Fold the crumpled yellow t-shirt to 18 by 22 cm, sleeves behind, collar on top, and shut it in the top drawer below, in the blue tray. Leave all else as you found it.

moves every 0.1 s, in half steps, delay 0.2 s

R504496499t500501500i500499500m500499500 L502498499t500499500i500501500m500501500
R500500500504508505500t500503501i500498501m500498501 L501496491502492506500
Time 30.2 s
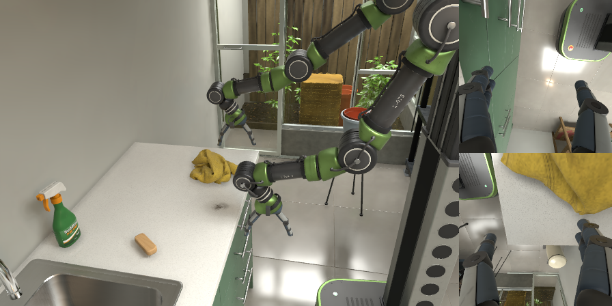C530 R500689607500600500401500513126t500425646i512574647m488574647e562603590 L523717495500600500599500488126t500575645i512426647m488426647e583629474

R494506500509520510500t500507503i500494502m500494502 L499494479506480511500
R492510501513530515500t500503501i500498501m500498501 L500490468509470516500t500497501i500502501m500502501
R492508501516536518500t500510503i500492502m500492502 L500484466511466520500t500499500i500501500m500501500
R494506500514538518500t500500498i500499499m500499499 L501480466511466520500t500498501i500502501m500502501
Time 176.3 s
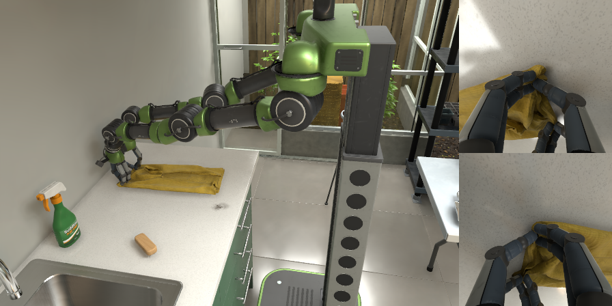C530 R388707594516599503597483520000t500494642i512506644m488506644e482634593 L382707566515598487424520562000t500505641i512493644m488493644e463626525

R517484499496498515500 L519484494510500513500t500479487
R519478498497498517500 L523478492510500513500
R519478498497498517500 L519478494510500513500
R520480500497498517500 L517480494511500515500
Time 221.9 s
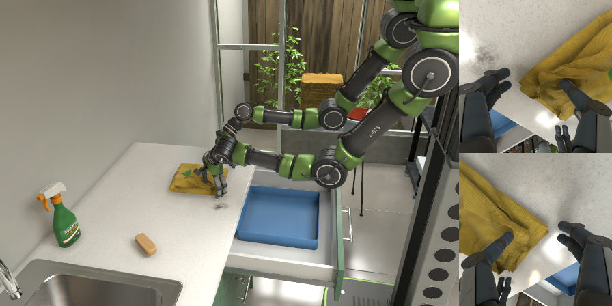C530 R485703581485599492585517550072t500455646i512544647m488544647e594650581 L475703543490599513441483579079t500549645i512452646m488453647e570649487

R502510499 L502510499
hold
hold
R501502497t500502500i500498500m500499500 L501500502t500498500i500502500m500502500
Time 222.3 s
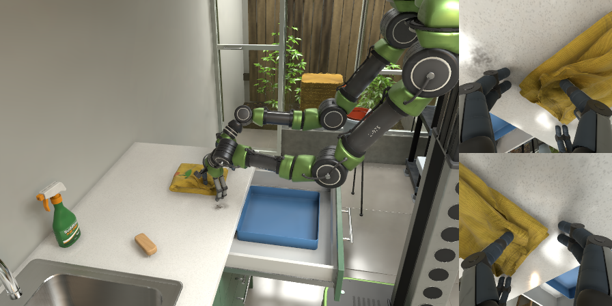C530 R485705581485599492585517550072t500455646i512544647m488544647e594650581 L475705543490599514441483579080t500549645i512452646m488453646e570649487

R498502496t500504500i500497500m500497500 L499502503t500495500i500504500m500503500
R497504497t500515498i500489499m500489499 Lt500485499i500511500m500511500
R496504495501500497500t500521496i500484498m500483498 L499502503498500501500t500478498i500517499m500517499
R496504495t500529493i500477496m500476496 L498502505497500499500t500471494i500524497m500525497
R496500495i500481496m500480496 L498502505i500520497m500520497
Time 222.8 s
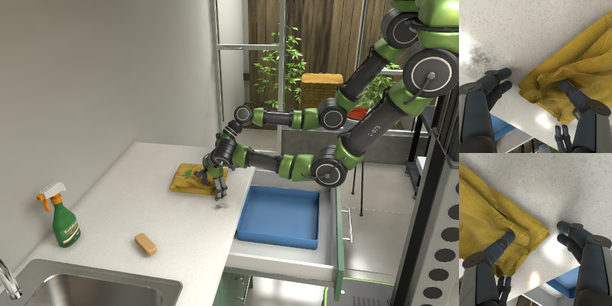C530 R484705581485599492585517550064t500460645i512540647m488541646e593649581 L474705543490599513441484579071t500544645i512456646m488455646e570649487

R498500496t500487504i500506502m500506502 L500500504t500513502i500494501m500493501
R498498496i500510503m500510503 L501498502501500502500t500519505i500491502m500491502
R498498496499502503500t500476506i500511503m500512503 L499498503t500523505i500488502m500488502
R497498497t500488502i500502501m500502501 L499498503503500503500t500511502i500498501m500497501
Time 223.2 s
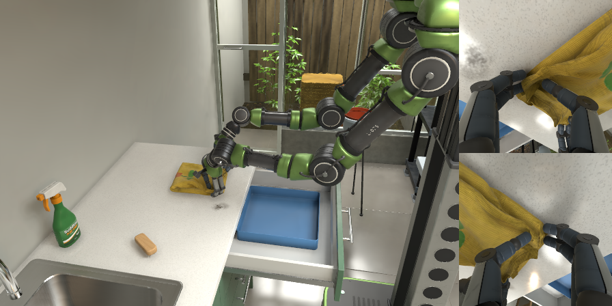C530 R483706580487599492585516550021t500482641i512521644m488521644e592648581 L474706544491599512441485580028t500521642i512476644m488476645e569648488

R497500497497500503500 L497500503m500497501
R497500497498500505500t500501499i500497500m500497500 L499500503503500503500t500494499i500505500m500504500
R496500495498500505500t500510499m500497500 L497502503503500503500t500479495i500513497m500513497
R496502495498500505500t500507498i500495499m500495499 L498502505505500502500t500467490i500521494m500522494
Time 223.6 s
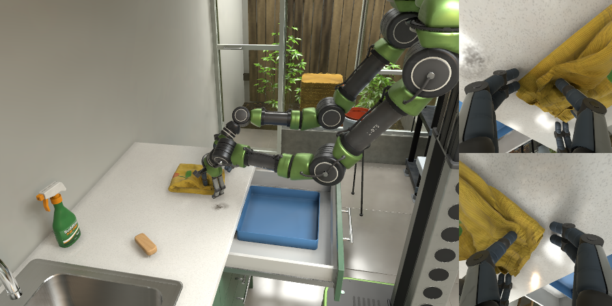C530 R482706580485599492585517550053t500460647i512530647m488531646e591648581 L473706545490599513442483579058t500542647i512466647m488467646e569648488

R497502495496500506500t500517496i500486497m500486497 L499500503506500504500t500466487i500525492m500525492
R498500496t500527490i500477493m500477493 L499498503t500478492i500518495m500519495
R501498497497500503500t500530488i500475492m500475492 L501498502503500503500t500493500i500509500m500509500
Rt500520492i500482494m500482494 Lt500503505i500501503m500502503
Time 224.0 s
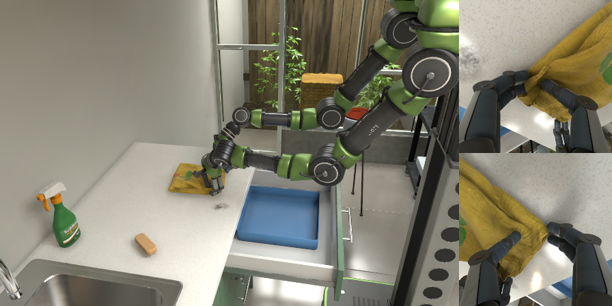C530 R481706579482598490584520550038t500470645i512524646m488525645e592649581 L473706546489598516442480579010t500513638i512485642m488486641e569648488

Rt500506500i500492500m500492500 Lt500506505i500498503m500499503
Rt500500503i500498502m500497502 Lt500505504i500498502
Rt500497503i500500502m500500502 Lt500504503m500499501
Rt500497502i500500501m500500501 Lt500504502i500498501m500499501
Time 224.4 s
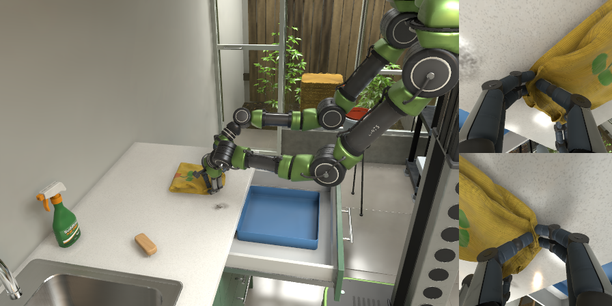C530 R481706579481598489584522549002t500489639i512507642m488508642e592649581 L472706546487598517442478579003t500510641i512490643m488491644e569648487

Rt500497502i500501501m500500501 Lt500503502i500498501m500499501
Rt500497502i500502501m500501501 Lt500503501m500499501
Rt500497502i500502502 Lt500503501i500498501m500499501
Rt500497501m500502501 Lt500502501
Rt500498501m500501501
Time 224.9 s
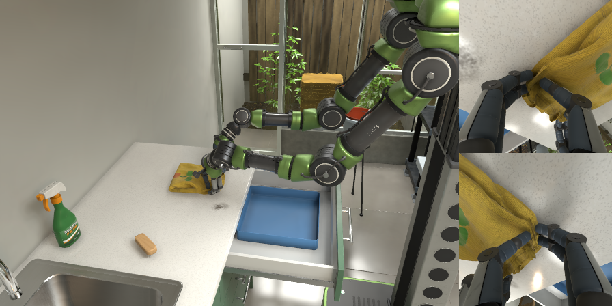C530 R481706579481598489584522549007t500484643i512508644m488509645e592649581 L472706546487598517442478579010t500515644i512488645m488489645e569648487

Lt500501501
Rt500499501m500501501
Lm500499500
hold
Rm500499500
Lt500501500
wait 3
Li500499501
Rt500506498i500495498m500496498 Lt500495498i500504499m500505499
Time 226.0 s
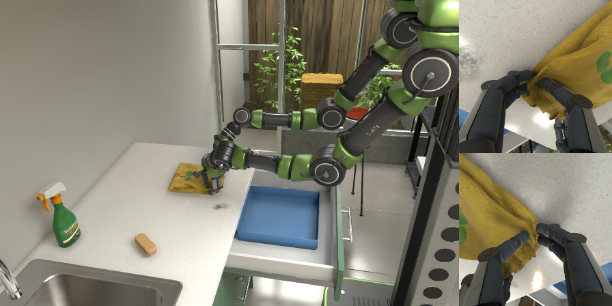C530 R481706579481598489584522549011t500481645i512510646m488510646e592649581 L472706546487598517442478579014t500517645i512486646m488487646e569648487

Rt500516494i500488495m500488495 Lt500484493i500512495m500513495
Rt500525487i500480490m500480490 Lt500475487i500520491m500520491
Rt500526485i500480489m500479489 Lt500475486i500520490m500520490
Lt500480489i500517492m500517491
Ri500481490
hold
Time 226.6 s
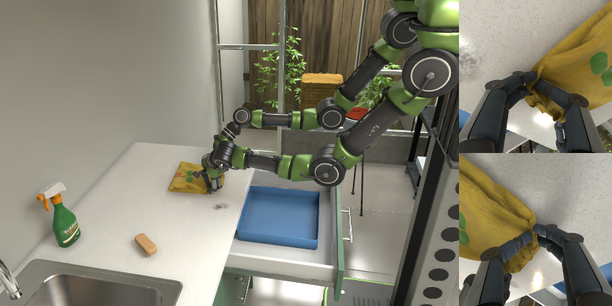C530 R481706579481598489584522549000t500488642i512504644m488506644e592649581 L472706546487598518442478579000t500507641i512495643m488496643e569648487

Lm500517492
hold
Lt500480489m500517491
Li500517492
Lm500517491
L504498498t500479488
Li500517491
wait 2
Lm500518490
R500490500 L502492499
R500484500 L501484497
R500478500t500523487 L499476498
R500476500 L499474498
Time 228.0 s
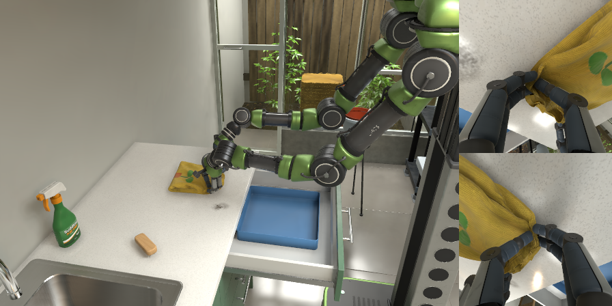C530 R481705579481598489584522549000t500489642i512504644m488505644e592649581 L473705546487598518442478579000t500507641i512495644m488496644e569648487

R500474500 L500474500i500518491
R500474500 L500476500
R500476500 L500474500
R500476500 L500476500
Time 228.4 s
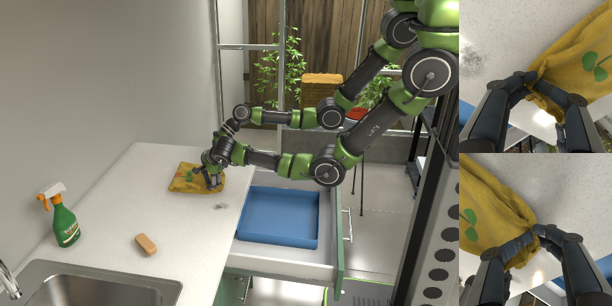C530 R481702579481598489584522549000t500489642i512504644m488505644e592649581 L472702546487598517442478579000t500507641i512495644m488497644e569648487

R500474500 L500476500
R500476500 L500476500
R502482499 L502482499
L502490499
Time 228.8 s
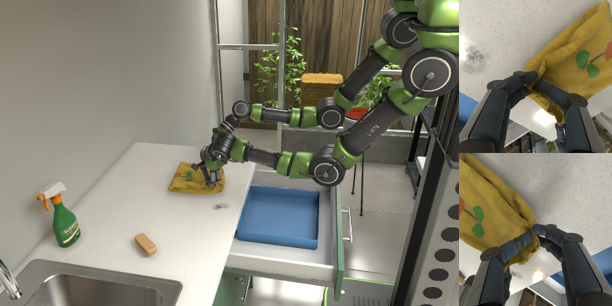C530 R480698579481598489584522549000t500489642i512504644m488505644e592648581 L472698546487598518442478579000t500507641i512495644m488497644e569648487

hold
hold
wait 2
L505506502497492497500
L509516505493486494500
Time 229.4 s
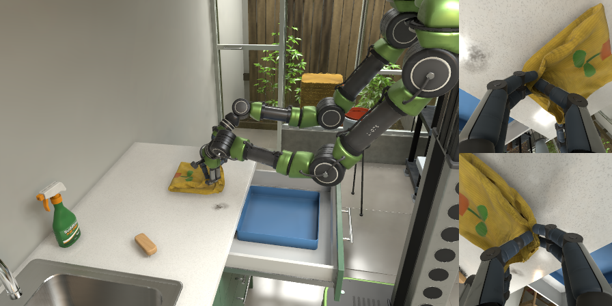C530 R480696579481598489584522549000t500489642i512504644m488505644e592648581 L472696546487598517442478579000t500507641i512495644m488497644e569648488

L511522510492480493500
L513524509490480492500
L510524508490478492500
L512522508490478492500
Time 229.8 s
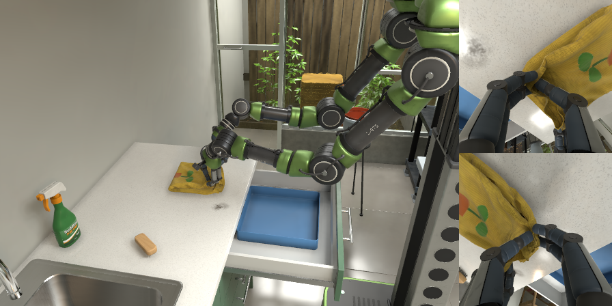C530 R480696579481598489584522549000t500489642i512504644m488505644e592648581 L473699547490599513435483574000t500507641i512495644m488497644e569648489

L512524508491478491500
R502498499 L512522508491480491500i500517491m500517491
L514518502493486494500t500485493i500511495m500511495
L515510495t500500501i500498500m500497500
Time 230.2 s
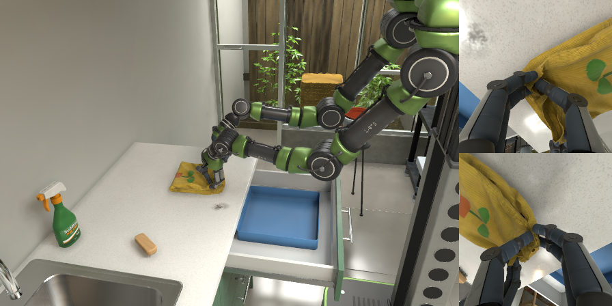C530 R480696579481598489584522549000t500489642i512504644m488505644e592648581 L475704548494600506425492566000t500507641i512495644m488497644e568646492

L514506492t500510504i500489503m500488503
L512502492t500511504i500489502m500487502
L510500493t500516504i500485502m500484502
L508500494i500493501m500492501
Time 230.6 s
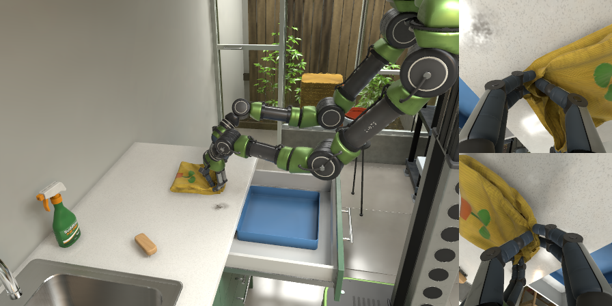C530 R480696579481598489584522549000t500489642i512504644m488505644e592648581 L477706548495600503422494562003t500510643i512490645m488490645e569646493

L508500494t500514501i500493500m500493500
L508500494t500511501m500496500
L508500494t500512500i500495500m500493500
L508500494t500510500i500495500m500493500
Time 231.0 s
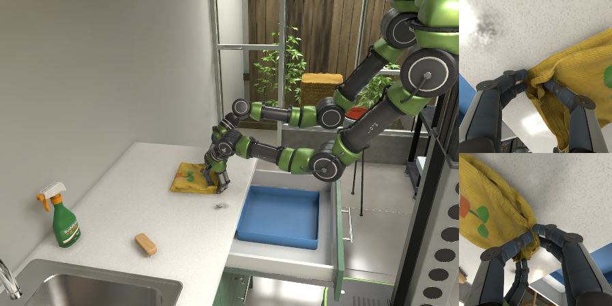C530 R480696579481598489584522549000t500489642i512504644m488505644e592648581 L478706547495600503422494562028t500525646i512479646m488480646e570647492

L508500494t500508499i500495500
L508500494t500508499i500494500m500495500
L508500494t500505499i500495500
L508500494503500501500t500506500i500494500m500495500
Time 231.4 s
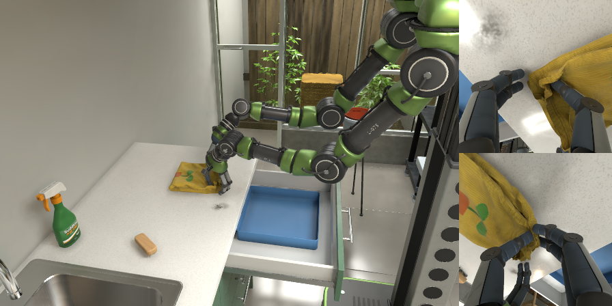C530 R480696579481598489584522549000t500489642i512504644m488505644e592648581 L479706546495600503422494562045t500535645i512474646m488473646e571648491

L508500494504500505500t500503500
L507502492506500508500t500504500i500494500m500494500
L508502494506500508500t500502500i500496500
L508502494
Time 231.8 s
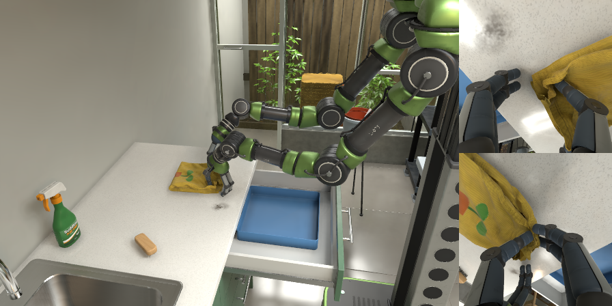C530 R480696579481598489584522549000t500489642i512504644m488505644e592648581 L480706545494600505422492562056t500541645i512468646m488468646e573650490

L506502495503500503500t500499500i500498500
Lt500498500
L504502498t500497501
Lt500497501i500497501m500498501
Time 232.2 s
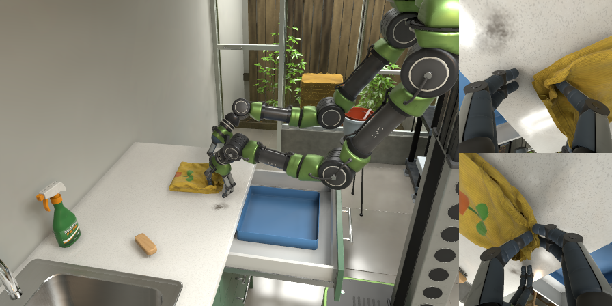C530 R480696579481598489584522549000t500489642i512504644m488505644e592648581 L481706544491599508422488562059t500542645i512466646m488466646e576652488

Lt500497501m500497501
Lt500497501i500496501
Lt500497500
Lt500497500i500499501m500500501
L504504498501500502500t500497499i500502500m500502500
L502504499503500505500t500493498i500506499m500506499
L498504501505500506500t500485497i500512498m500512498
